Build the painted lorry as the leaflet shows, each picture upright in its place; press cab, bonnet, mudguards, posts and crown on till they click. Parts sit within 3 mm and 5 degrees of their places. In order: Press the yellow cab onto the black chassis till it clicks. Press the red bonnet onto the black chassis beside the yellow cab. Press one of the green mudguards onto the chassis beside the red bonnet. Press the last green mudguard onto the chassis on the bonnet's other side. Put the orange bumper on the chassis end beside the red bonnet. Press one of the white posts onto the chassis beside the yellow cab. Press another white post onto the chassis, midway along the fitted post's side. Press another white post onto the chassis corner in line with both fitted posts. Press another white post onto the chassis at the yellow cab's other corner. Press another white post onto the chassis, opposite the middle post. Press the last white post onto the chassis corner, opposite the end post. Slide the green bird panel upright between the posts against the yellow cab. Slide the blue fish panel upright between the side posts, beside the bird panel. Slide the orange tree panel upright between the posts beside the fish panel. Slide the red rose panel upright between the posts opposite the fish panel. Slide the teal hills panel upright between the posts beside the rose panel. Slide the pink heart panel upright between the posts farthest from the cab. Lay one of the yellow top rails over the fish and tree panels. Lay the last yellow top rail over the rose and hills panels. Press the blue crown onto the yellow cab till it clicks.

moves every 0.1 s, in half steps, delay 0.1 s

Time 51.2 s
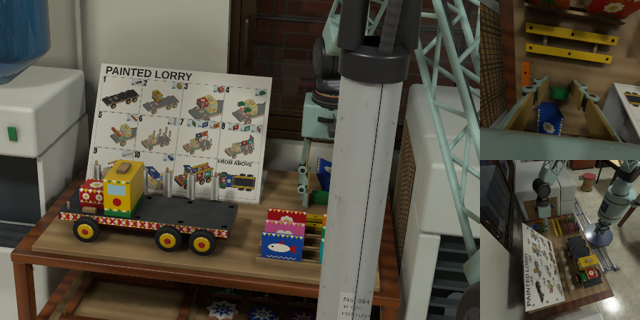C524 R555680611500600505401500515062e566514521

hold
hold
hold
R500498500
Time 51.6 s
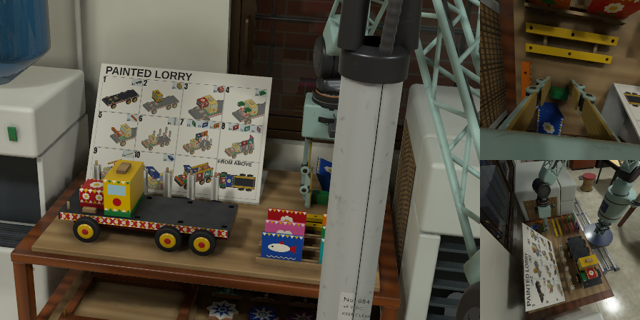C524 R555680611500600505401500515051e566514521

R500488500
R498476498
R487470492
R472470487
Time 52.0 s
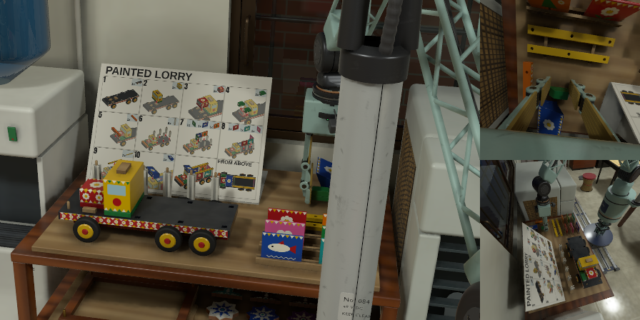C524 R555677610500600506401499515051e566513520

R447470476
R427468464
R413466458
R411464458
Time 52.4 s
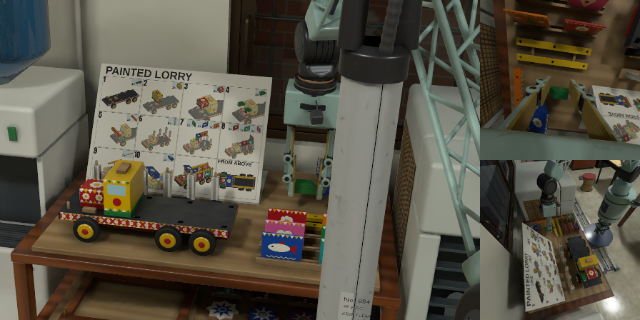C524 R542670604501600506401500515051e560507514

R412464456
R410464456
R410464456
R409466458
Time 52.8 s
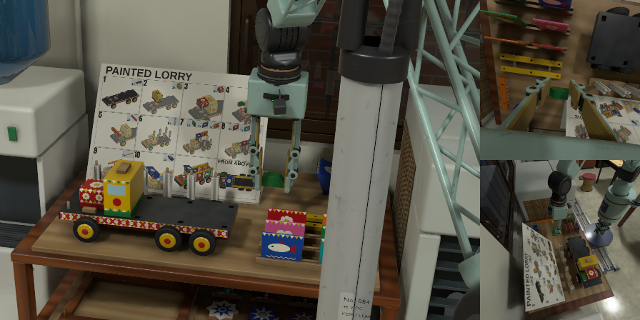C524 R519661594501600507401500515051e546499503

R411466458
R412464456
R412464456
R409464458
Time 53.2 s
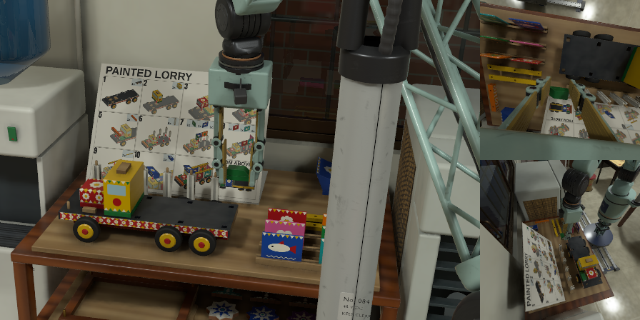C524 R502654585501600506401500515051e539496497

R407468459
R407470461
R407470463
R404470465
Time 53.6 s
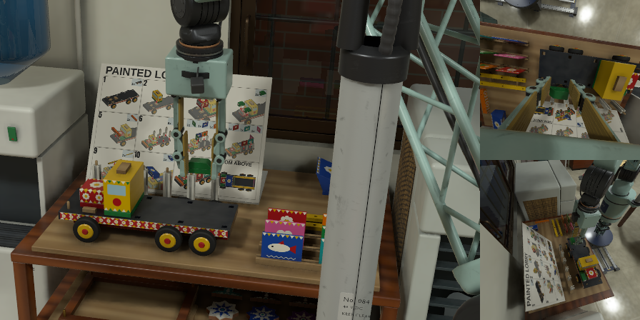C524 R482647576501600506401501515051e530493489

R404472467
R404474469
R401478471
R401480472
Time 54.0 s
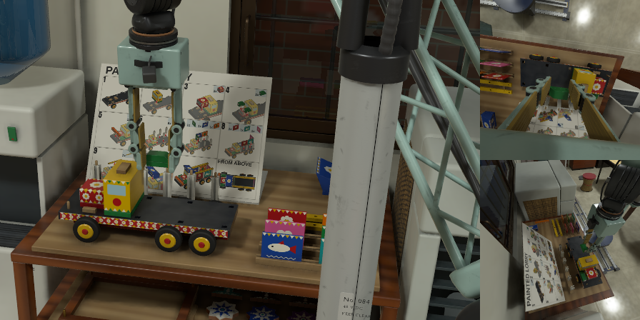C524 R461640569502600506401501515051e520493483

R399482474
R400484476
R406488479
R420500483
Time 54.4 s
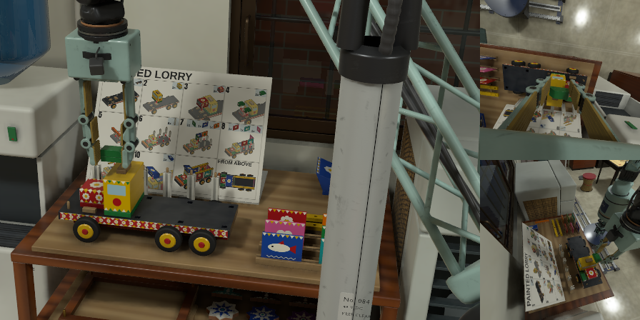C524 R439636563502600505401501515051e508498480

R443528489
R466556495
R486578498
R496584499
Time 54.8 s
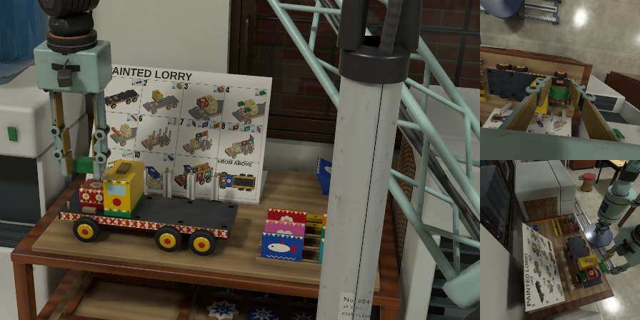C524 R428644561502600505401501515051e499504481

R502572500
R502552502
R504530501
R502518500
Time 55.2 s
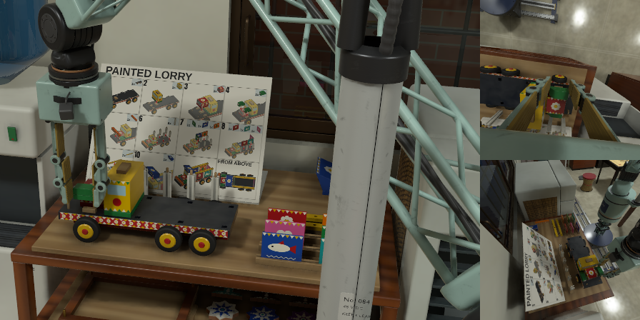C524 R428658561501600505401500515051e496510485

hold
R500502500
hold
hold
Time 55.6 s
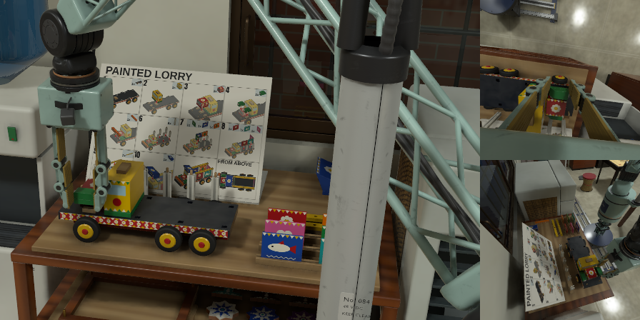C524 R428660561500600505401500515051e496511485

hold
R501504504500502500500
R501508506
R501514504
R500514500
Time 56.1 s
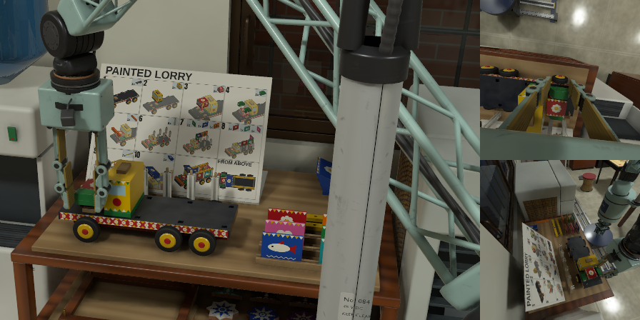C524 R428661562501600505401500516051e495511486

R500514500
R500514500
R500514500
R500514498
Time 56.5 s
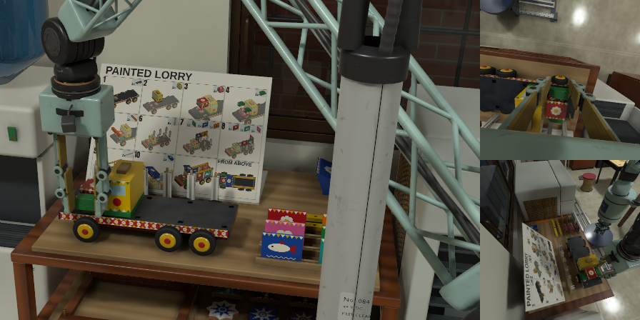C524 R428664562501600505401500516051e495513487

hold
hold
hold
R500502500498500500510
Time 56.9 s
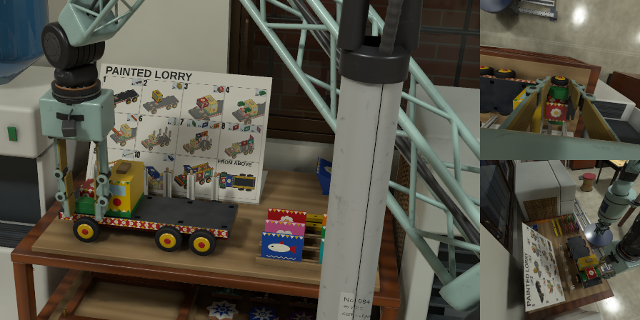C524 R428665562500600506401499516051e494513487

R500502500500500500508
hold
hold
R500498500
